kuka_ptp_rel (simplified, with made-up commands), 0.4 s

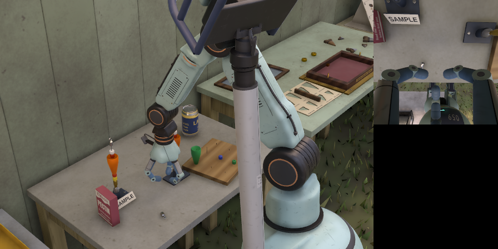R joints -16 21 122 -5 30 133, 375 109 112, 0 -1 -100, -39 -92 1, 33, tips 0 -25 133, 21 12 133, -21 12 132. Torso joints 287. Base. Camera -665 917 1119, 65 -56 -52, -66 -75 -2

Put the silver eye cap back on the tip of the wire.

PTP_REL {A1 -5.66, A2 7.87, A3 3.03, A4 -4.47, A5 -10.68, A6 20.55}
GRIP(33.3)
